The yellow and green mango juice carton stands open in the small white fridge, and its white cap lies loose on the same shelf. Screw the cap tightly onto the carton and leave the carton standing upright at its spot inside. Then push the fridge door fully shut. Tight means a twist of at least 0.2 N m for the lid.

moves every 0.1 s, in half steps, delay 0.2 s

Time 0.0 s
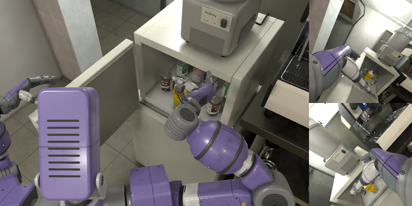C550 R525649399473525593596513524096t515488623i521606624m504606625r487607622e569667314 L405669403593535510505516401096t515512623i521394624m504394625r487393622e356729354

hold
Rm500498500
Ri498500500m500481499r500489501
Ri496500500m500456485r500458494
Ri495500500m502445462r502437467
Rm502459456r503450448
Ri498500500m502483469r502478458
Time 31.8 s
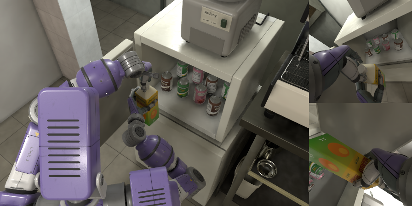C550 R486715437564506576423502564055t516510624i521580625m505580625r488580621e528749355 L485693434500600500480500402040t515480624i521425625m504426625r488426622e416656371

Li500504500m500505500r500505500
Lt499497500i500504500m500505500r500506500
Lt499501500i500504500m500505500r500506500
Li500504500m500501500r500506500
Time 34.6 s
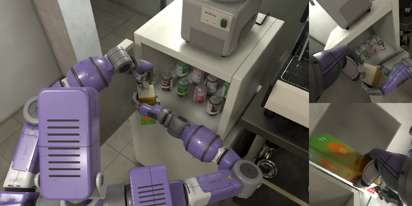C550 R484715437485506599401501485055t515510624i522580625m505580625r488581621e567706340 L485693434500600500439500420023t515473624i522435625m503436625r488440622e409662375

R503496497500474500500 L498500500500512500500
R504496499500470500500 L500500500500514500500
R502498500500470500500 L498502499500516500500t499480494i499513495m501508497
R502498500500472500500 L500502498498516500500t499477493i499515495m501509497
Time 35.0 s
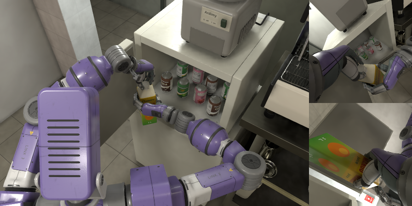C550 R484715437469506595405501469055t515510624i522580625m505580625r488581621e568696343 L485693434500600501433501426023t516473624i522435625m503436625r488440622e409663375

R500498500500478500500 L498500500500512500500t498475491i499517494
R500496498500488500500
R500496498 Lt496475491
Lm501509496
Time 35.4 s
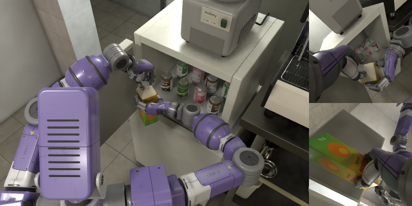C550 R484715436452507588412501452055t515510624i522580625m505580625r488581621e567696345 L485693434500600500426500433022t519473624i522435625m503436625r488440622e409665376

Lt495476491
hold
R500498498500498500500
R500498498500494500500 L500500498500504500500t494476491e502494500
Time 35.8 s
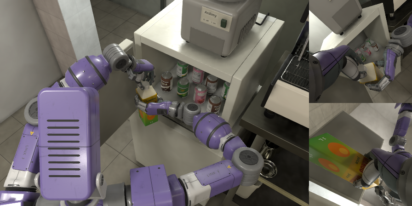C550 R484715436451507587413501451055t515510624i522580625m505580625r488581621e567696346 L485693434500600501426501433022t519472624i522435625m504436625r488440622e409665376

R500498500500490500500 L500500498498506500500e503488495
R500496500500488500500t500530496 L500500500500508500500e503488497
R500496500500486500500e494508512 L500498500500510500500
R501498498500486500500 L498500499500508500500t493476491
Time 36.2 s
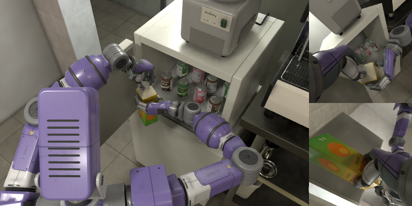C550 R484715436449507586414501448055t515510624i522580625m505580625r488581621e566696346 L485693434500600500425500434022t519472624i522435625m504436625r488440622e409663375

R501500498500488500500 L500502498500506500500
hold
L500498498500504500500t492476491
hold
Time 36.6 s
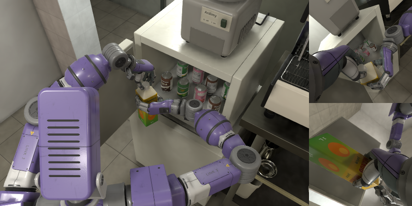C550 R484715436442507581419501442055t516510624i522580625m505580625r488581621e565697348 L485694434500600500422500438022t518472624i522434625m504436625r488440622e409663375

hold
R500498500
hold
Lt491476492
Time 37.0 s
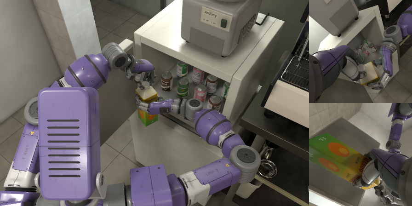C550 R483715436441507581419501441055t516510624i522580625m505580625r488581621e565697348 L485693434500600500421500438022t518472624i522434625m504436625r488440622e409663375

L500498498
hold
hold
Lt495483495i499512497m501507498
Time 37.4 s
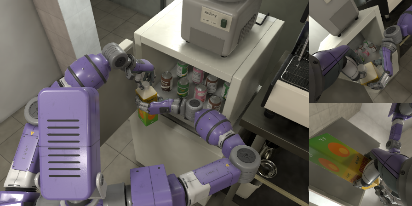C550 R483715436441507581419501441055t516510624i522580625m505580625r488581621e565697348 L485693434500600500421500438022t517473624i522435625m503436625r488440622e409663375

Lt498495498i500504499m500502499
Lt500501500i500499500m500499500r500499500
Lt499501500m500499500r500498500
Lt499502500i500499500m500498500r500497500
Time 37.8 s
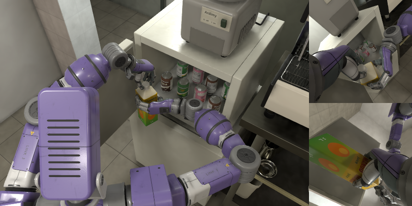C550 R483715436441507581419502441055t516510624i522580625m505580625r488581621e565697348 L485693434500600500421500438023t518473624i522434626m503436625r488440622e409663375

Lt499502500i500499500m500497500r500497500
Lt499506500i500495500m500493500r500492500
Lt499508500i499490499m500491500r500490500
Lt498506500i499493500m501493500r500489500
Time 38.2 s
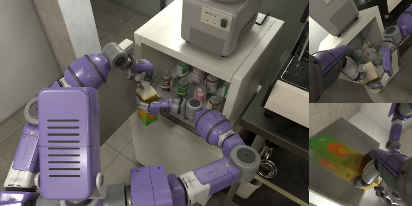C550 R484715436441507580419501441055t516510624i522580625m505580625r488581621e565697348 L485693434500600500421500439029t517475624i522431626m503433625r488437622e409663375

Li499497500r500492500
hold
hold
L500494498
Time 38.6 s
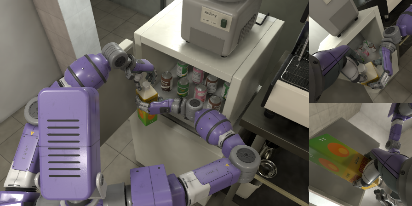C550 R483715436441507580420501441055t516510624i522580625m505580625r488581621e565697349 L485693434500600500421500439044t515482624i521423626m504424626r488425622e409663375

L500468498
L490440502
L457424510501500498500e493460487
R502500500500502500500 L418420519503502495500e454458488
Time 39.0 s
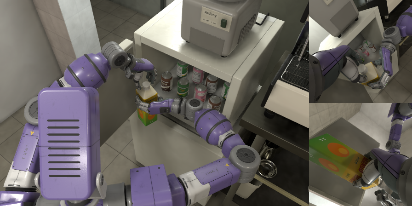C550 R483715436441507580420501441055t516510624i522580625m505580625r488581621e565697349 L485691434500600500421500439044t515483624i521423626m504424626r487424622e410662375

R508510508500510500500 L385430525504502493500e421472496
R519522518500518500500t498530495 L369448526506502490500
R533538529500528500500 L364460525508502490500
R543546537500536500500 L358460525510502490500
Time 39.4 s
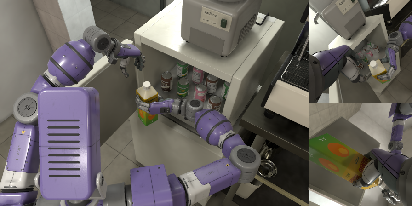C550 R484716437443506582418501443055t516510624i522580625m505580625r488581621e565697348 L471675437503600502420504440044t515483624i521423626m504424626r488424622e403655373

R546552539500538500500 L361470520510500490500
R549554542500540498500 L355482519509500488500e397518481
R545554543500540498500 L358502514511500487500e394530477
R544552541502540500500 L361520512511500485500e395544473
